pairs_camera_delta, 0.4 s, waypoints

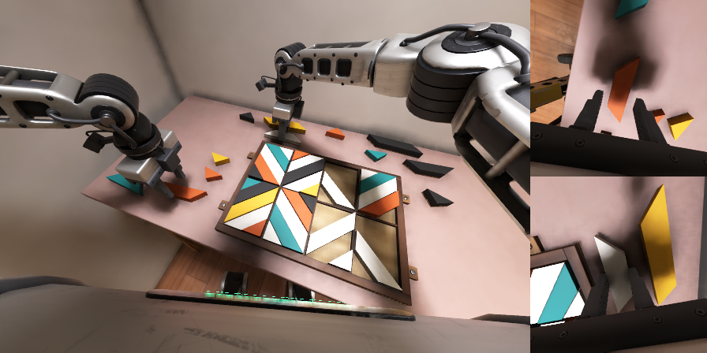R 60 -140 569, 0 57 82, 35 -77 54, 30. L -218 17 421, 0 58 82, 24 -79 56, 45. Base. Head 4 55. Camera 414, 0 -57 -82

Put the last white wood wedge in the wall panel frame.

R: position x=+15 y=-15 z=-48 rotation rx=+0.1 ry=+2.5 rz=+3.6 grip=-30 | L: position x=+0 y=+0 z=+0 | base forward=+0 left=+0 turn_left=+0.0 | head pan=+0.0 tilt=-0.1
